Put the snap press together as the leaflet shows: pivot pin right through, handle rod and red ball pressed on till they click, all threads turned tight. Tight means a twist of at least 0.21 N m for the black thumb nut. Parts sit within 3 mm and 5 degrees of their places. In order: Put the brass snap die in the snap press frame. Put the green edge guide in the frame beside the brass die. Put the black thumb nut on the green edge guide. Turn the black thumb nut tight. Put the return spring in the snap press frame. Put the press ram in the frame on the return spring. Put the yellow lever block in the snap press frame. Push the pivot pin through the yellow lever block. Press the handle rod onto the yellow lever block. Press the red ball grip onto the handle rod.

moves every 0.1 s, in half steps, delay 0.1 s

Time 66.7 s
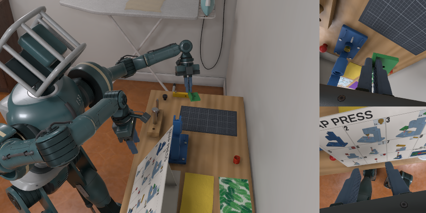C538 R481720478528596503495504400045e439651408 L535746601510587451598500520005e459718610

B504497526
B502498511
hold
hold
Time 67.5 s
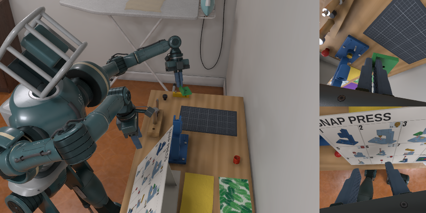C538 R483720483528596505503504400045e447651410 L527746610514587452596501528005e451718613

L471532437500484500500
L467532425500472500500
L469522425500462500500
L475516434498456498500
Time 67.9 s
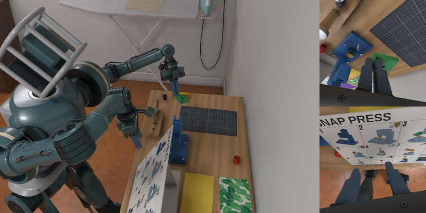C538 R483720483527596505503504400045e447651410 L521752598521587455590500543005e442727610

L481514445498452498500
L487514452498448500500
L490514455500446500500e459528481
L491520459500446500500
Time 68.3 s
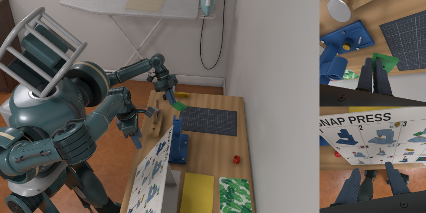C538 R483720483527596505503504400045e447651410 L518755586536587466569500573005e430738605

L492526457498446500500
L495532452498450500500
L496540446500452500500
L499550439500460498500
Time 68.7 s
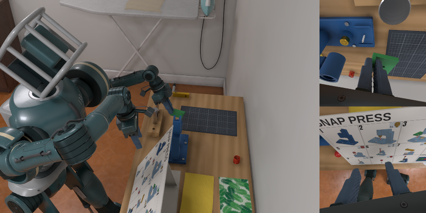C538 R483720483527596505503504400045e447651410 L516761576546587482536500593005e424744600

L502556434498468498500
L503554440498478500500
L505544450500486500500
L504526470
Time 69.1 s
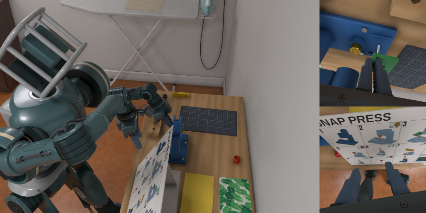C538 R483720483528596505503504400045e447651410 L517773563549587492515500599005e423751593

L500508490
hold
L500500500
hold
L503504503500498502500
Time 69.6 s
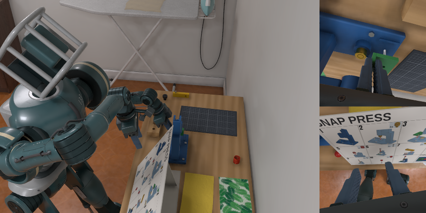C538 R483720483528596505503504400045e447651410 L517775560550587493513500599005e424752591

L503508505
L503510503
L500510500502500502500
L498512500
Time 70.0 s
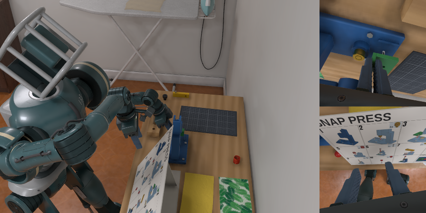C538 R483720483528596505503504400045e447651410 L518777561549587494513500599005e425753591

L500512500
L500510500
hold
hold
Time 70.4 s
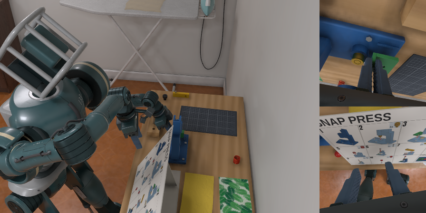C538 R483720483528596505503504400045e447651410 L518779561548587494513499599005e424753591

hold
L500514500
L500530500
L498530500
L500518500
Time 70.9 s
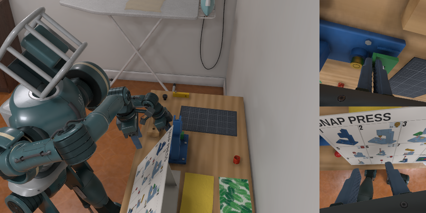C538 R483720483528596505503504400045e447651410 L518782561548587494513499599005e423753590

L500508500
L500504500500500500512
hold
hold
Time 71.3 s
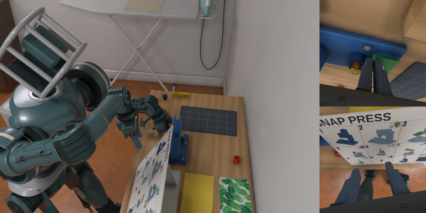C538 R483720483528596505503504400045e447651410 L518784560549587494513499599006e422754589

hold
L498498500
L492486502
L484472503
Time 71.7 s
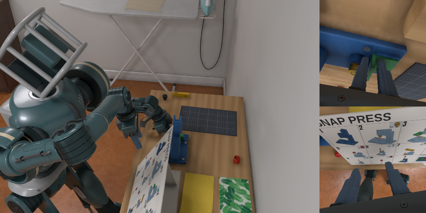C538 R483720483528596505503504400045e447651410 L518785561548587494513499599017e422754589

L476458503
L473450506500500502505
L477456526504504509500
L487470550508508519504
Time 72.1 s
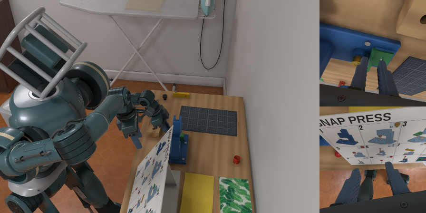C538 R483720483528596505503504400045e447651410 L513776562548588494513499599022e420751591

L496484575511512530500
L502494592514514536505
L507500603517516541500
L508502607518518543504
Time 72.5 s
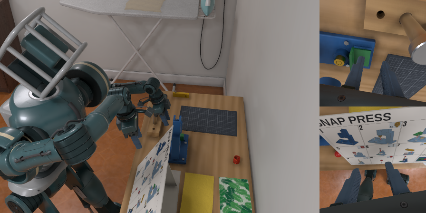C538 R483720483528596505503504400045e447651410 L511772576530595498521495598031e427743601

L510504606518518545500e567414551
L510504606521518547504e572406545
L510506606521518547500e576414530
L511506606518518545500
